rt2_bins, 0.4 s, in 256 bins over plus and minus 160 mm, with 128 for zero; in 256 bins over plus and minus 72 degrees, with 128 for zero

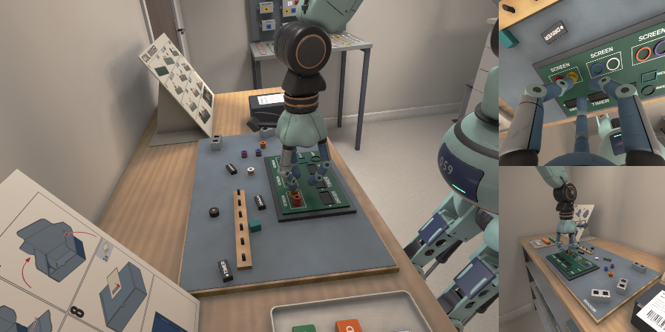R 460 79 60, 1 0 -100, -76 -65 -1, 27, tips 0 -23 148, 18 10 146, -18 10 146. Base. Camera 567 591 417, -1 -85 -52, -99 7 -9

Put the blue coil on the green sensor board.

0 128 128 133 128 128 128 207 128 131 126 128 128 128 128 128 128 128 128 128
